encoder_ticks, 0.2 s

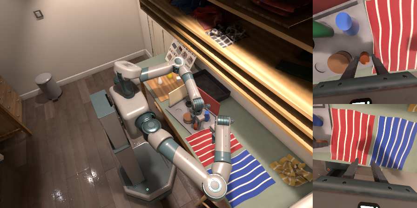R joints 86 80 -78 131 95 -97 52, 415 -420 187, 0 0 -100, -2 -100 0, 49. L joints 93 -5 -106 99 90 -73 103, 451 -157 59, 0 0 -100, -3 -100 0, 54. Torso joints 650. Base. Camera -90 -838 1318, 23 62 -75, 88 -46 -11
3030,2960,1161,3536,3127,947,2642,49,3101,1986,841,3173,3069,1214,3215,54,650,0,0,2048

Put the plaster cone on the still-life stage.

3030,2960,1161,3536,3127,947,2642,49,3136,1995,877,3187,3107,1187,3212,54,650,0,0,2048
